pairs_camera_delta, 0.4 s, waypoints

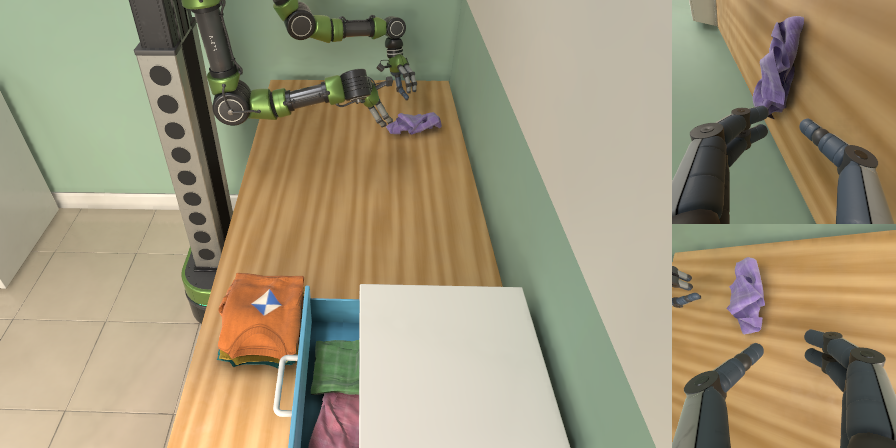R 151 -346 1622, 50 41 76, 21 80 -57, 45, tips 0 -32 145, 12 30 146, -12 30 146. L 263 -479 1865, 32 93 -19, -21 26 94, 34, tips 0 26 146, 12 -25 147, -12 -25 147. Base. Camera 1765, -1 -74 -67

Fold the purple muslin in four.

R: position x=+0 y=+0 z=+1 rotation rx=+0.0 ry=+0.0 rz=+0.1 grip=+1 thumb thumb_x=+0 thumb_y=+0 thumb_z=+0 index index_x=+0 index_y=+0 index_z=+0 middle middle_x=+0 middle_y=+0 middle_z=+0 | L: position x=+2 y=+4 z=+2 rotation rx=+0.0 ry=+0.8 rz=+0.7 grip=-5 thumb thumb_x=+0 thumb_y=-3 thumb_z=+0 index index_x=+0 index_y=+3 index_z=-1 middle middle_x=+0 middle_y=+2 middle_z=+0 | base forward=+0 left=+0 turn_left=+0.0
